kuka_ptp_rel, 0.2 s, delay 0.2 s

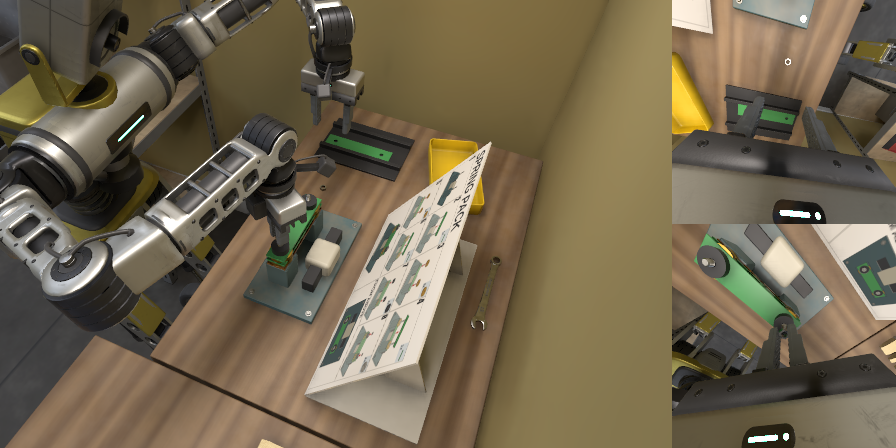R joints 107 23 -88 96 -74 96 -162, 419 -53 143, 0 0 -100, 82 -57 0, 12. L joints 123 54 -106 109 -68 95 -40, 399 237 156, 0 0 -100, -100 4 0, 54. Torso joints 359. Base. Camera 686 -518 823, -21 59 -78, 93 36 2

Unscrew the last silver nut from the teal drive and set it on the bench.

R: PTP_REL {A1 0.66, A2 1.24, A3 0.18, A4 0.95, A5 0.63, A6 0.39, A7 2.75}
R: GRIP(0.3)
L: PTP_REL {A1 0.02, A2 -0.01, A3 0.01, A4 0.05, A5 0.01, A6 0.01, A7 0.06}
